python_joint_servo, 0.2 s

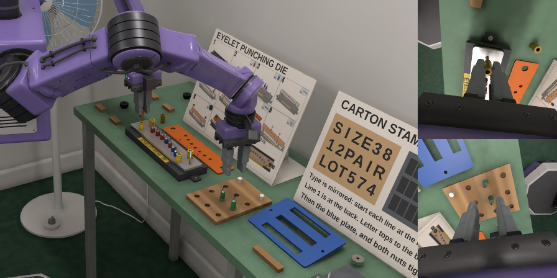R joints 133 32 27 94 -31 -68 -52, 540 -261 128, 0 0 -100, -98 -18 0, 30. L joints 147 6 19 124 -24 -34 -20, 399 155 83, 0 0 -100, 94 33 0, 13. Torso joints 709. Base. Camera 80 -1436 902, 28 83 -49, 96 -27 8
right.servo_j([2.321, 0.552, 0.467, 1.643, -0.548, -1.183, -0.908])
right.gripper.move(0.030)
left.servo_j([2.564, 0.103, 0.334, 2.169, -0.411, -0.598, -0.346])
left.gripper.move(0.013)
torso.move(0.709)
base.move(0.000, 0.000, 0.000)

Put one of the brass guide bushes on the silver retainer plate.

left.servo_j([2.508, 0.069, 0.319, 2.154, -0.440, -0.534, -0.349])
left.gripper.move(0.008)
